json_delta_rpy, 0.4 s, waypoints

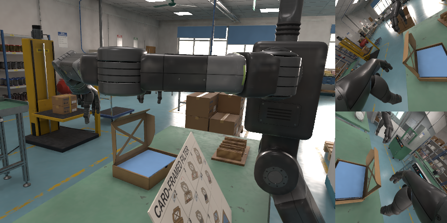R 552 -204 281, 6 9 -99, 60 79 11, 80, tips 15 -1 124, 24 94 125, 7 94 125, -10 40 66, -21 39 59. L 596 156 281, 4 -12 -99, -40 91 -12, 80, tips 15 1 124, 24 -94 125, 6 -94 125, -10 -40 66, -21 -39 60. Base. Camera 8 803 502, 40 -89 -23, -91 -41 4

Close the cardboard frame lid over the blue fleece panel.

{"right": {"position": {"x": 2.5, "y": 37.8, "z": -36.1}, "grip": 0.83, "thumb": {"thumb_x": 0.1, "thumb_y": 0.1, "thumb_z": 0.0}, "index": {"index_x": 0.0, "index_y": 0.2, "index_z": 0.0}, "middle": {"middle_x": 0.0, "middle_y": 0.2, "middle_z": 0.0}, "ring": {"ring_x": 0.0, "ring_y": 0.1, "ring_z": 0.4}, "little": {"little_x": 0.2, "little_y": 0.0, "little_z": 0.4}}, "left": {"position": {"x": -14.9, "y": -71.7, "z": -12.6}, "thumb": {"thumb_x": 0.6, "thumb_y": -0.9, "thumb_z": 0.0}, "index": {"index_x": -0.1, "index_y": 0.4, "index_z": -0.1}, "middle": {"middle_x": 0.0, "middle_y": -0.2, "middle_z": 0.0}, "ring": {"ring_x": 0.0, "ring_y": 0.0, "ring_z": -0.3}, "little": {"little_x": 0.3, "little_y": 0.0, "little_z": 0.1}}, "base": {"forward": 0.2, "left": -0.7, "turn_left": 0.0}}
